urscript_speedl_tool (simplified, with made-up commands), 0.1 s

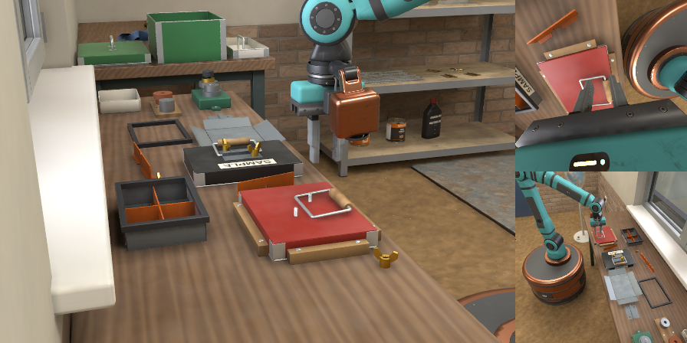R 108 323 981, 0 100 -1, 97 1 25, 29. Camera 421, 0 34 94, 100 1 0

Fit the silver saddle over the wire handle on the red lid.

speedl(in_tool([0.261, -0.018, -0.002, 0.00, 0.03, 0.07]), a=5)
rq_move(188)
